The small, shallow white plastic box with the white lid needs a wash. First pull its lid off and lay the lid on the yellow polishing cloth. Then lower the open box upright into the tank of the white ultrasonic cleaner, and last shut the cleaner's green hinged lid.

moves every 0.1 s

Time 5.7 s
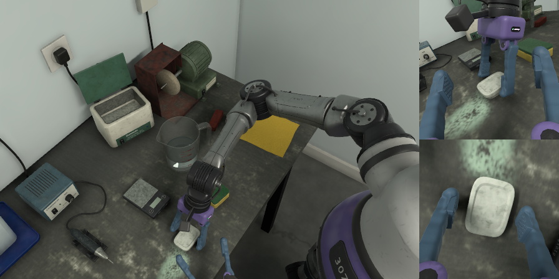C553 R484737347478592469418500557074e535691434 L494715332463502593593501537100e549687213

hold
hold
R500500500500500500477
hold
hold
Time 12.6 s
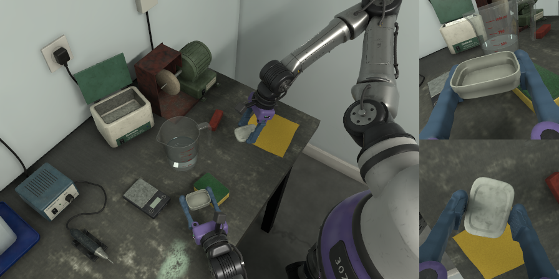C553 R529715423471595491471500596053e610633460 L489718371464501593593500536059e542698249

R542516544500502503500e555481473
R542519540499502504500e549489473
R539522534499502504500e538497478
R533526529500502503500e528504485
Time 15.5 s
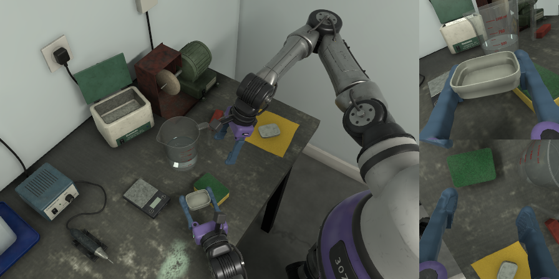C553 R507703395468594489467500595076e574658464 L489718371464502593593500536059e542698249

R471491441498498507500
R472493442498498508500e433542462
R476501450498498506500e450528466
R481511463498498504496
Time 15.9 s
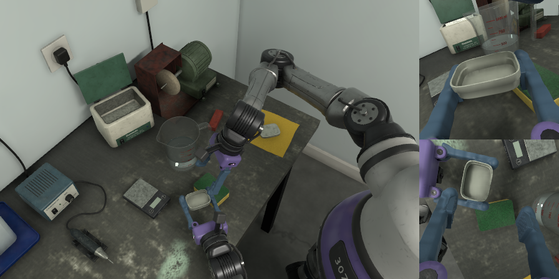C553 R496701370460590485465500594076e545677449 L489718371464502593593500536059e542698249

R487522479499499503500
R493529492499500502491
R496526498
R498519500
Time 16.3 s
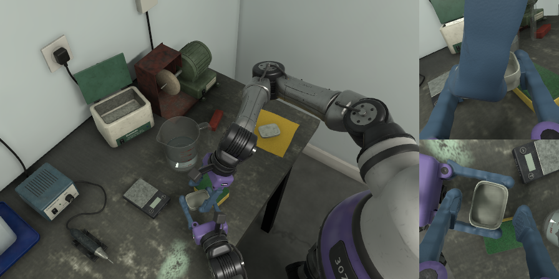C553 R491712364457589484465500594067e543683446 L489718371464502593593500536059e542698248

R499511499
R499506500500499500476
hold
hold
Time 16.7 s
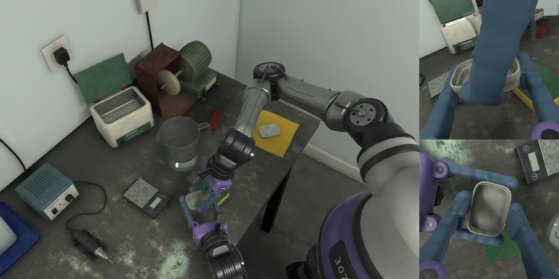C553 R491715364457589484464500593045e544684446 L489718371464502593593500536059e542698248

hold
hold
R500500500500500500497
hold
hold
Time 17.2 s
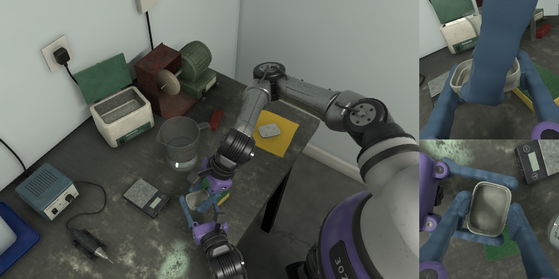C553 R491715364457589484464500593045e544684446 L489718371464502593593500536059e542698249

L500500500500500500521
hold
hold
hold
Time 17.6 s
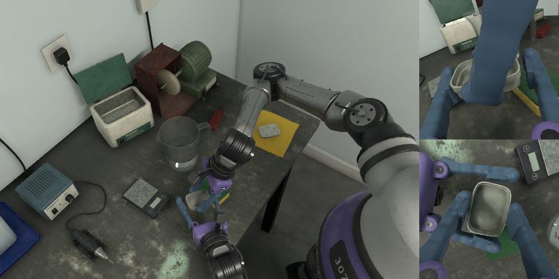C553 R491715364457589484464500593045e544684446 L489718371464502593593500536080e542698249

hold
hold
R499493501500501500500 L502500494500500500507
R497481502500502500500 L506501483
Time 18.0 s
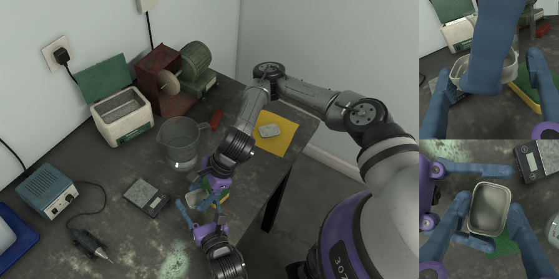C553 R491713365457589484465500594045e543683446 L490718369464502593593500536087e542699247

R489473507500505500500 L510503474500500500508
R476472516500511500500 L511503469
R465476524500517501500 L511503471500501500505
R457479530500520502500 L509502476
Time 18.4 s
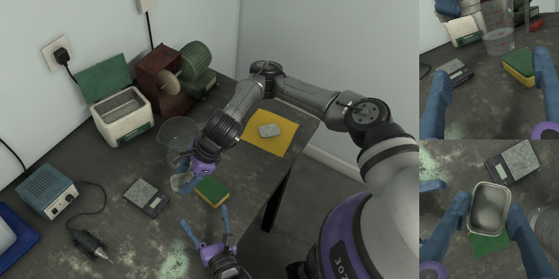C553 R479701373454589492484500599045e540680444 L495719356464502593593500536100e546701235

R454482533500522502500 L506501484
R455484535500522501500 L503501493
R457488538501522501500
R459491543501522501500
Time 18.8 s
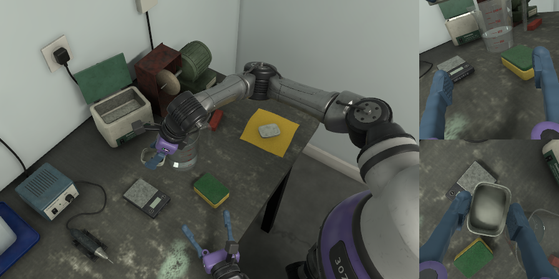C553 R459695389454588508517500599045e534677440 L496720353465502593594500535100e547700230

R462495547500522501500
R466498549500522501500
R468501551500521501500
R470504553500520501500
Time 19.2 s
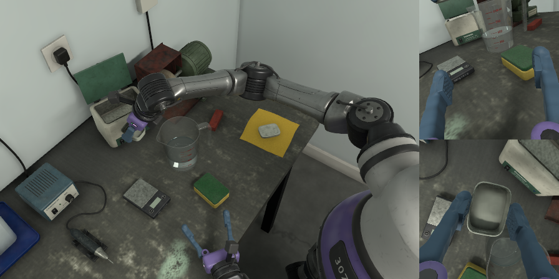C553 R444695410459589522548501588045e531675437 L496720353465502594594500535100e547700230

R472506554501519500500
R474507554501519500500
R477509553500518500500
R480509550500516500500
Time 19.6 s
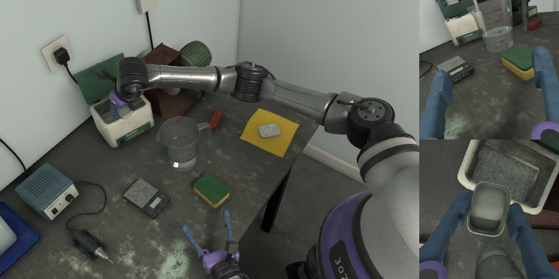C553 R433698434468589531570500571045e527672433 L496720353465502594594500535100e547700230

R484508542501513500500
R488506530501509501500
R493503518501505501500
hold
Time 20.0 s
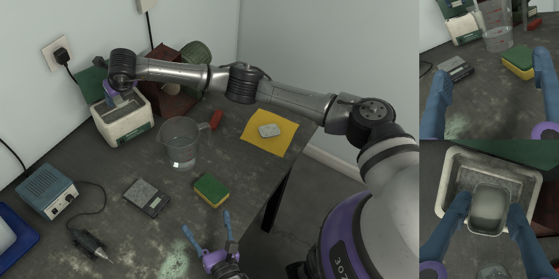C553 R429700445472589535578500562045e522669427 L496720353465502594594500535100e547700230

hold
hold
R497511506500501500500
R495521511
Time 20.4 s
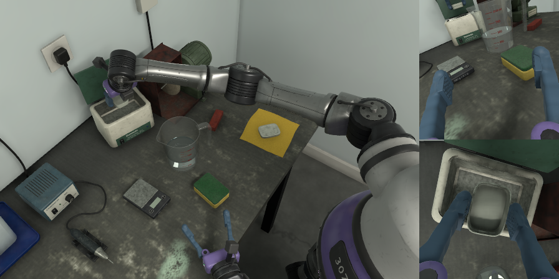C553 R428703447472589536579500562045e522669427 L496719353465502594594500535100e547700230

R495527511
R496530508
R497531505
R499530502
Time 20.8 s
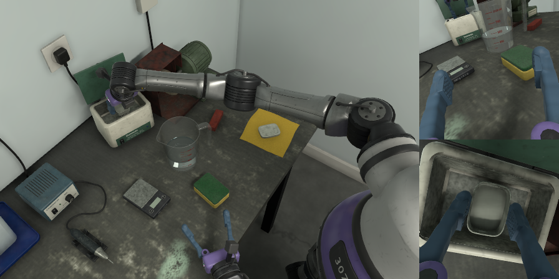C553 R426717450472589536579500562045e521672425 L496720353465502594594500535100e547700230

R500525501
R500518500
R499510500
R500505500500500500515
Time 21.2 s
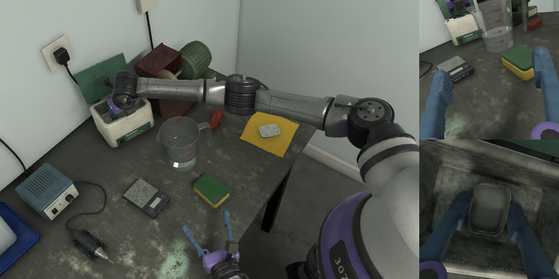C553 R426723450472589536579500562045e522676424 L496720353465502594594500535100e547700230

R500502500
hold
hold
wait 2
R501487499
